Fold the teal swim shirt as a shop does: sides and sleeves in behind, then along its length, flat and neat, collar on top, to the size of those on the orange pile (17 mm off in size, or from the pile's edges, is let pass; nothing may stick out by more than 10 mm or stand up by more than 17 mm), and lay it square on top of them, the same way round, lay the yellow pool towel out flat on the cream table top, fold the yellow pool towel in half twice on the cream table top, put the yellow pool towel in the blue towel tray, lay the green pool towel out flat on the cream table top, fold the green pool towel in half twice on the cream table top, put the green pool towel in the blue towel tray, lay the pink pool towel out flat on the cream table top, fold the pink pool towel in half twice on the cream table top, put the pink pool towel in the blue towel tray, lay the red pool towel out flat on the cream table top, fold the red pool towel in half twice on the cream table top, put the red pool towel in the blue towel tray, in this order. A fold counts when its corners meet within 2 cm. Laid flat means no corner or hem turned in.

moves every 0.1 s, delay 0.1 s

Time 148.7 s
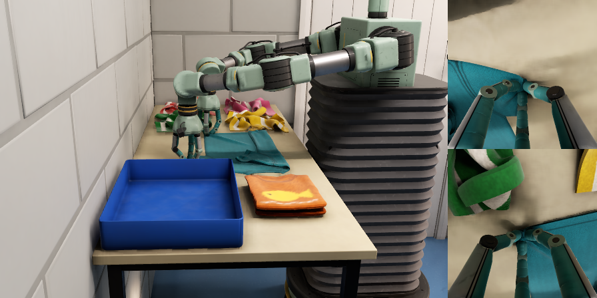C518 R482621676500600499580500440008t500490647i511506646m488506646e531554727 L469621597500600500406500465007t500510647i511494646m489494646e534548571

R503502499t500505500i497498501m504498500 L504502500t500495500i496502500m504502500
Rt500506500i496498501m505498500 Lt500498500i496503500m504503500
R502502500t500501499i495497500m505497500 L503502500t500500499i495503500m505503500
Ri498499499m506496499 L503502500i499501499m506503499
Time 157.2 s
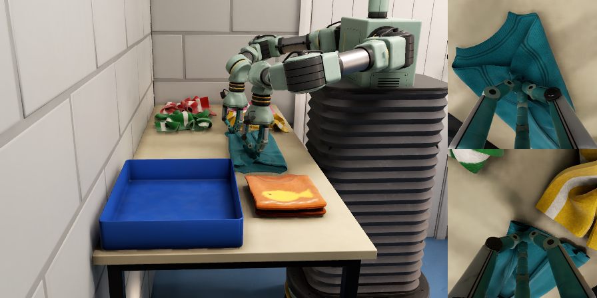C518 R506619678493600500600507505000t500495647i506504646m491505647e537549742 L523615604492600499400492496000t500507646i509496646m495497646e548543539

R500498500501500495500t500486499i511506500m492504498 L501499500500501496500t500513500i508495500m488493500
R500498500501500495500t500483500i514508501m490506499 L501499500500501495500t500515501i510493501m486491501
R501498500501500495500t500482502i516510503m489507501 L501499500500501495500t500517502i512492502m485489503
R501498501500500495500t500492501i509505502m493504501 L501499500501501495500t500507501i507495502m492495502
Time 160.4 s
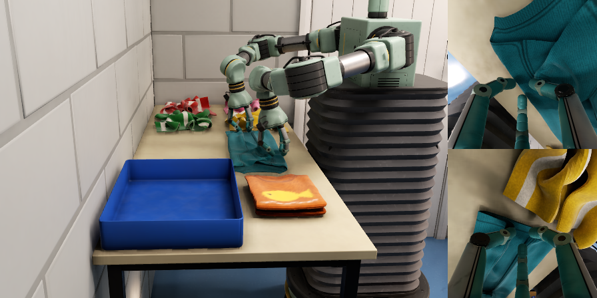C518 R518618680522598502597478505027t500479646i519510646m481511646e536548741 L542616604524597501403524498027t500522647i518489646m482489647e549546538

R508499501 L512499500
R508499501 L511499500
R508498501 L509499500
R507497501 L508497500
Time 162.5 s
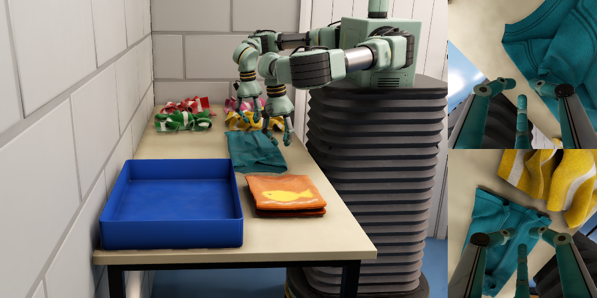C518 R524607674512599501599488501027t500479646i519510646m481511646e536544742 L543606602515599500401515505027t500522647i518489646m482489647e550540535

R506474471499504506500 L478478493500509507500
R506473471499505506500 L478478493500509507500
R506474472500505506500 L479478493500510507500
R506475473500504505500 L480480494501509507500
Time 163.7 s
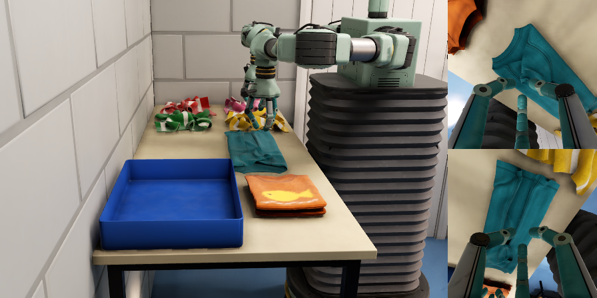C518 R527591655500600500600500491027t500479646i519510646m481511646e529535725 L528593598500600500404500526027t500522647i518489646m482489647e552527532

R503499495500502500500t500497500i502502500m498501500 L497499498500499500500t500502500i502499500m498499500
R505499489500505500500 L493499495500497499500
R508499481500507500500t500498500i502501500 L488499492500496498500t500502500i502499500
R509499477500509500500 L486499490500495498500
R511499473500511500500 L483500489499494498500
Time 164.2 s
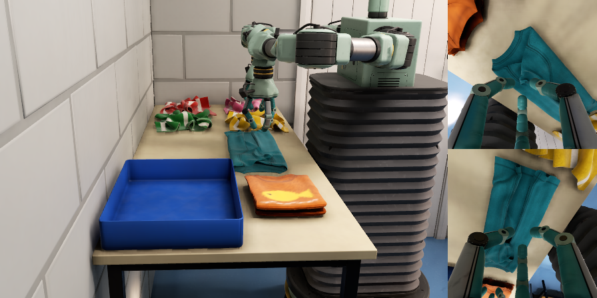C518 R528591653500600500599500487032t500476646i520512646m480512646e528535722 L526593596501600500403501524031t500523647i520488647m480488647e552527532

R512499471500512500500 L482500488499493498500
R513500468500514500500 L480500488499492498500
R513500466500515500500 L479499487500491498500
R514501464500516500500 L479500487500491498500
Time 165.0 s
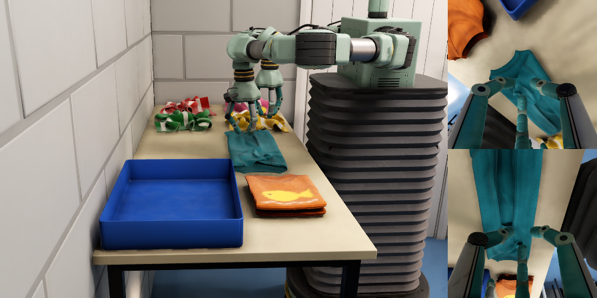C518 R535591631500600501591500458032t500476646i521512646m479512646e525539700 L513594588506600500400506507031t500524647i520488647m480488647e552527533

R513502461499519500500 L483502489499490499500
R512503462500519501500 L486503491499490499500
R510503462500519501500 L488503493499489500500
R509504463500520500500 L492504495499489500500
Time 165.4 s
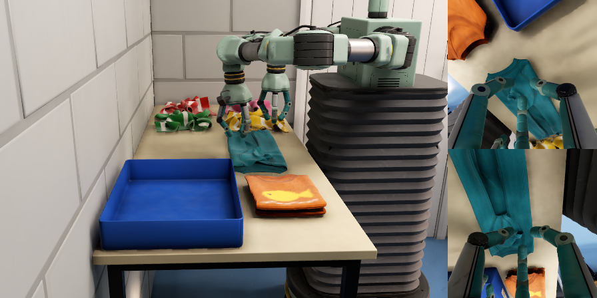C518 R539592619500600501580500440032t500476646i521512646m479512646e526542686 L507595584509600500400509496031t500524647i520488647m480488647e551528534

R508504464499520500500e510513464 L494504497500489500500
R507506465499521500500 L497505500500490501500
R506509465499522501500 L500507502499489502500
R505514465500523501500e513509467 L503511504499489503500
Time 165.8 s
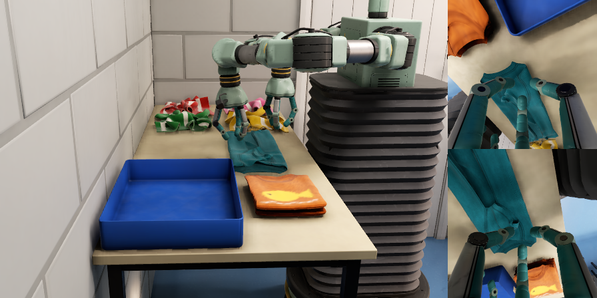C518 R541594607500600501565500424032t500476646i521512646m479512646e529545674 L505597583509600500402509484031t500524647i520488647m480488647e550529534

R505518466500523500500e514510467 L506515505499488503500
R504522467500523500500e514507469 L506517505499489504500
R504524470499522500500e514511472 L507519506499490505500
R503523474499519501500 L507519506499491505500
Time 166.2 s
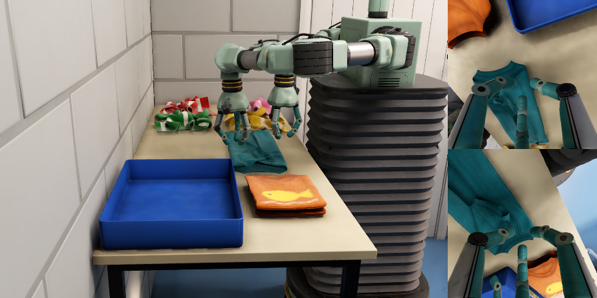C518 R542600595501600501543501410032t500476646i521512646m479512646e533548664 L505601584506600500404505472031t500524647i520488647m480488647e551533534

R503523479499516501500 L506519506499492504500
R502521486499511501500 L505518504
R502519491499507500500 L504516503500497502500
R502516496500504500500 L504514502
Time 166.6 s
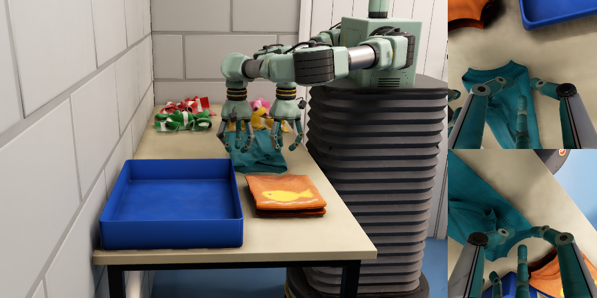C518 R543607587500600501525501403032t500476646i521512646m479512646e537552657 L507608585501600500407501463031t500524647i520488647m480488647e552538533

R501513498 L503513502500499501500
R501511500 L503511502
R501510501 L502510501
R501509501 L502508501
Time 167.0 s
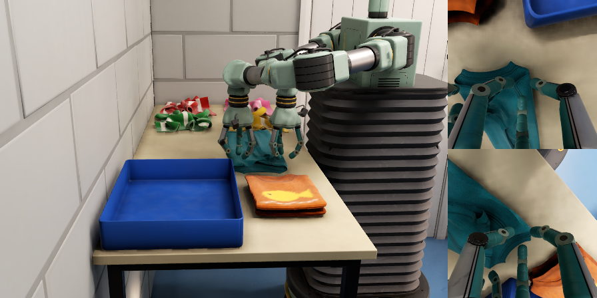C518 R543613586500600501522501402032t500476646i521512646m479512646e539555656 L508612585500600500408500462031t500524647i520488647m480488647e552541533

R501508502 L502508501
R501506501 L501506501
R501505501 L501505501
hold
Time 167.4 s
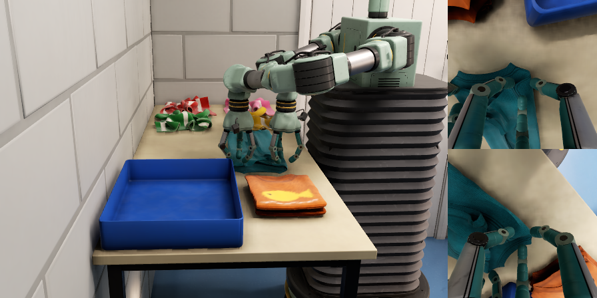C518 R543616586500600501522501402032t500476646i521512646m479512646e539557656 L508615585500600500408500462031t500524647i520488647m480488647e552543533

hold
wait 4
R501498502
hold
hold
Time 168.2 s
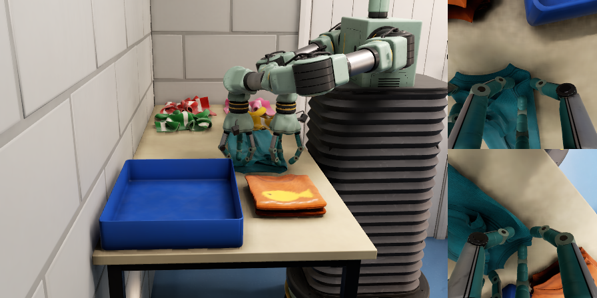C518 R543617586500600501522501402032t500476646i521512646m479512646e539558656 L508616585500600500408500462031t500524647i520488647m480488647e552543533

L501498502
hold
hold
R500500501 L501500501
R500502501 L502502501
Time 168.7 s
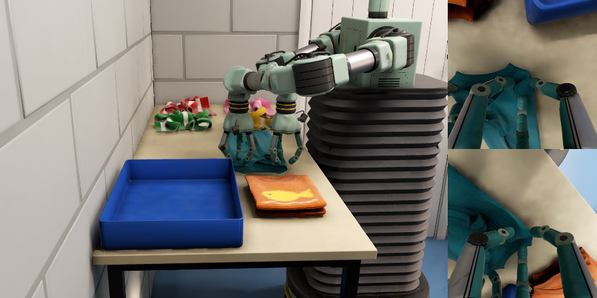C518 R543617586500600501522501402032t500476646i521512646m479512646e539558656 L508616586500600500408500462031t500524647i520488647m480488647e552543533

R499504501 L502505500
R499506501 L502506500
R499506501 L502506500
R499505501 L502504500
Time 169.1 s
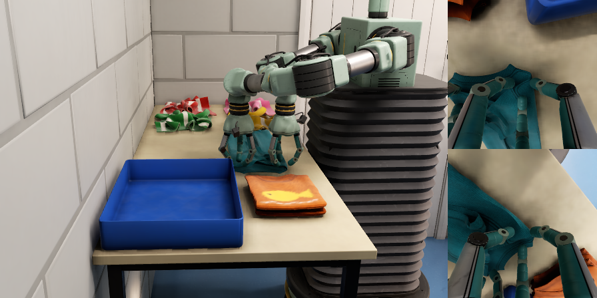C518 R542618586500600501522501402032t500476646i521512646m479512646e540559656 L508618585500600500408500462031t500524647i520488647m480488647e552544533

L502502501
hold
hold
L501499501
hold
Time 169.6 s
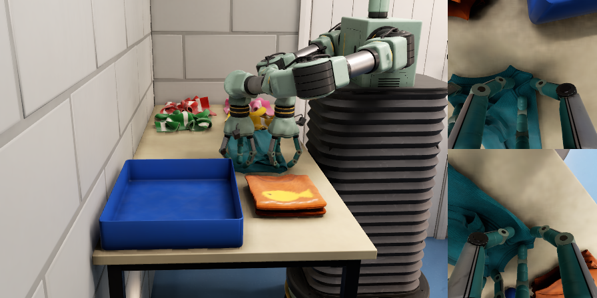C518 R542620586500600501522501402032t500476646i521512646m479512646e540560656 L509619585500600500408500462031t500524647i520488647m480488647e552545533

hold
R501500501
R501501501 L501500501
R501502501 L501501501
R501502501 L501503501
R501502501 L501503501
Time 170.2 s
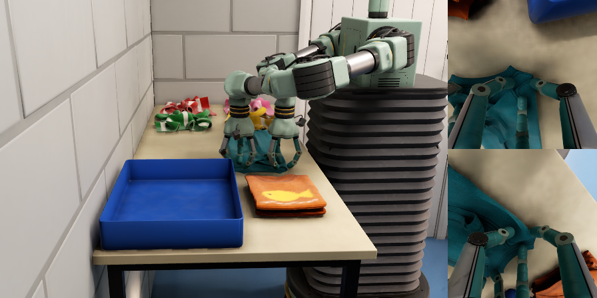C518 R542620586500600501522501402032t500476646i521512646m479512646e540560656 L508620585500600500408500462031t500524647i520488647m480488647e552545533

R501502501 L501503501
R501503501 L501503501
R501503501 L501503501
L501503500
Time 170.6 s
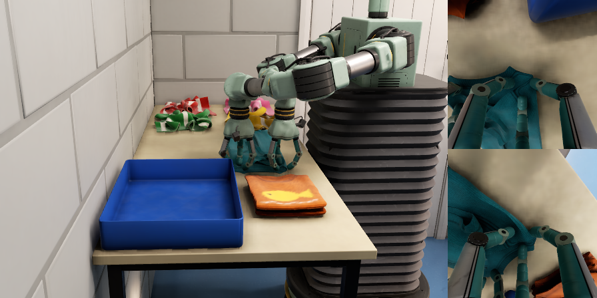C518 R542621586500600501522501402032t500476646i521512646m479512646e540561656 L508621585500600500408500462031t500524647i520488647m480488646e552546533

R501502501 L501502500m499499501
Lt500501500m498499501
Rt500499501
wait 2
Rt500502500i497499500m502498500 Lt500498500i497501500m501501501
R500502501t500504500i496498500m504498500 L502502500t500496500i496502500m503502501
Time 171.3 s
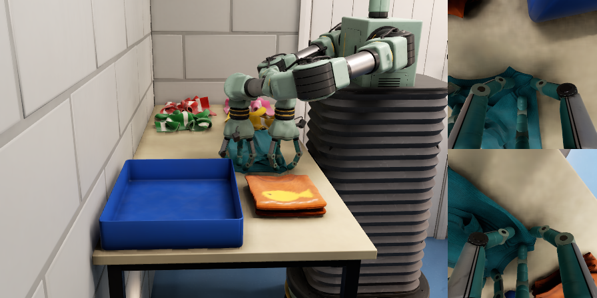C518 R542621586500600501522501402032t500476646i521512646m479512646e540561656 L508621586500600500408500462031t500524646i521488647m480488646e552546533

R499501501 L503502500t500496500
R498501501t500504500i496498500m504498500 L504502500t500496500i496503500m503502500
R498501501t500504500i496498500m504498500 L504502500t500496500i496503500m504502500
R498501501i496498500m504498500 L504501500t500496500i496503500
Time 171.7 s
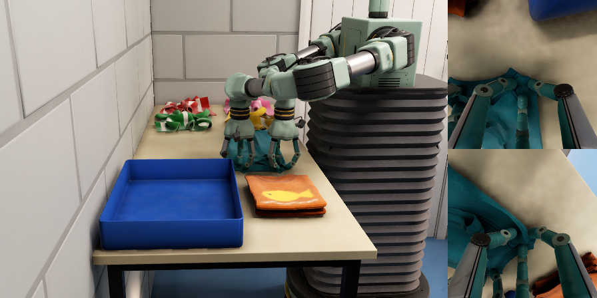C518 R542621586500600501522501402023t500481646i517510647m483510646e540561656 L509621586500600500408500462023t500519646i517490647m483491646e553546533

R498501501t500503501i496497500m504497500 L504501500t500496500i495503500m503501501
R498501501t500503501i496497500m504497500 L505502500t500496500i495502500m503501501
R498501501t500504501i496497500m504497500 Lt500496500i495503500m503501501
R498502501t500504500i495497500m504497500 L504502500t500495500i494503499m504501500
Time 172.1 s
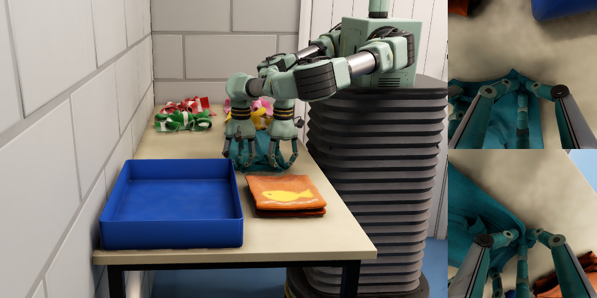C518 R541621586500600501522501402014t500485646i512507647m487508647e540560656 L510621586500600500408500462014t500515646i513493647m486493646e553546533

Rt500505500i495497500m505497500 Lt500495500i494503499m504501500
R499501500t500499500i495497500m505497500 Lt500495500i494503499m505501500
Rt500499500i494497499m505497499 Lt500495500i495503500m500499501
Ri494497499m506496499 Lt500494499i494503499m500499500
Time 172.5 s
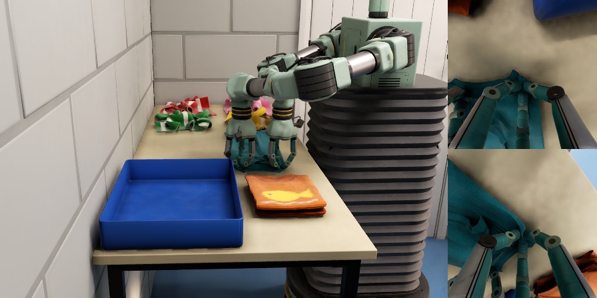C518 R540621586500600501522501402007t500487647i509505648m490506648e540560656 L510621586500600500408500462007t500511647i509495647m488494647e553546532

Ri493496499m504497499 Lt500498499i493503499
R501502502i493496499m502499499 Lt500487493i484509490m516508492
Rt500506498i490495494m509495495 L502502501t500475483i470518474m530516478
Rt500519490i474486479m526486481 Lt500465473i461523456m539522462
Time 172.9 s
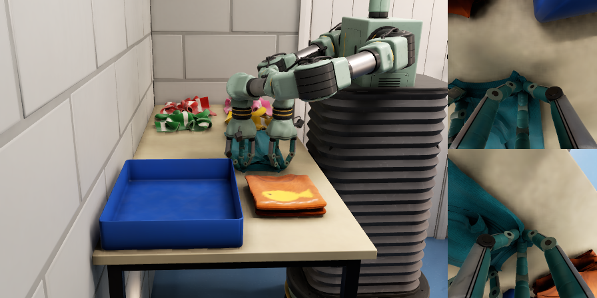C518 R540621586500600501522501402006t500486647i507503649m490505648e540560656 L510621585500600500408500462003t500510647i506496648m490495646e553546532

Rt500530480i463480462m538479465 Lm536521464
Rt500532476i459478455m541478458 Lt500466474i462523458
Rt500532477
Ri460479456
L502501501
hold
R500500502 L502500502
R500497504 L502497503500500499500
R501494506500501501500 L501493505
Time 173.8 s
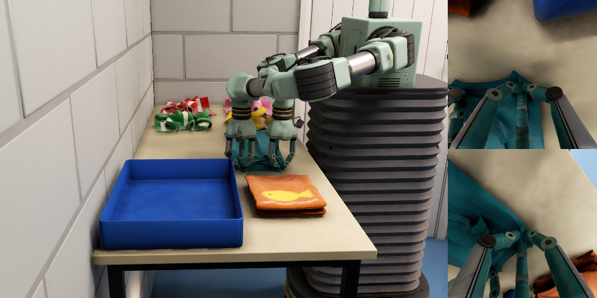C518 R540621586500600501522501402002t500488646i506502648m492504647e540560656 L510621585500600500408500462001t500509647i506496647m492495645e553546532

R501489508 L501489507500499498500
R501484510499501502500 L500484510
R501481511499501502500m539478459 L500481511500499498500
R501479512499501502500 L500479511500499498500
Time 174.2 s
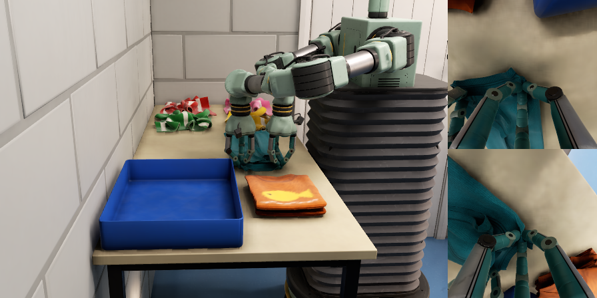C518 R540618588499600500521501402002t500488646i507502648m492503647e539559658 L510618587502600500408501461001t500509647i506496647m492495645e552545534

R501478512 L499478512500498498500
R502478511500501502500 L499478512500498498500
R501480511500501502500 L499479512500498498500
R501481511500502502500 L500481510
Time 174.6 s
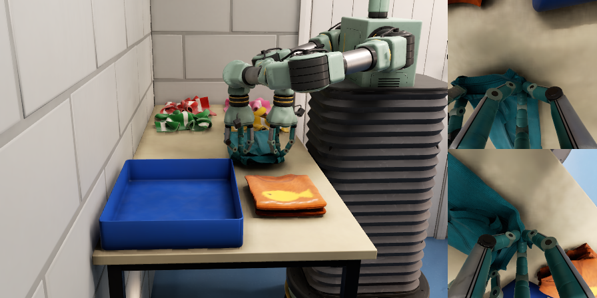C518 R540612592497600500520500402002t500488646i506502648m492503647e536555661 L510612591504600500409503459001t500509647i506496647m492495645e550541536

R501484510 L500484509500499498500
R501487507 L500487507
R501492505 L500491505
hold
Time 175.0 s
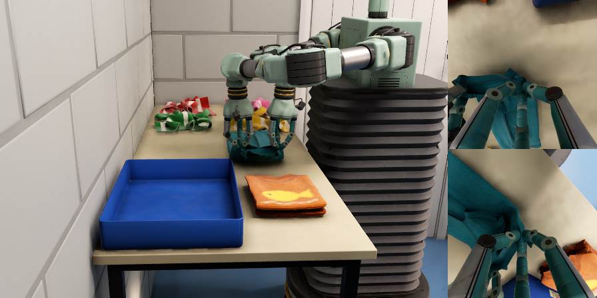C518 R540607594495600500519501402002t500488646i506502648m492503647e534552664 L509607593506600500409505458001t500509647i506496647m492495645e548539538

hold
R501498501
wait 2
R501496504499500501500 L501496503
R501493507 L501493506
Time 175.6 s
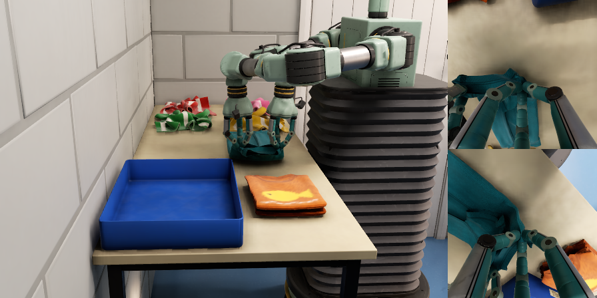C518 R540607594496600500519501402002t500488646i506502648m492503647e534552664 L509607594506600500409505458001t500509647i506496647m492495645e548538538

R501489510 L500489509
R502486512499500500500 L500486512499499500500
R501484514499501500500 L500484514
R501483517 L500483516499499500500
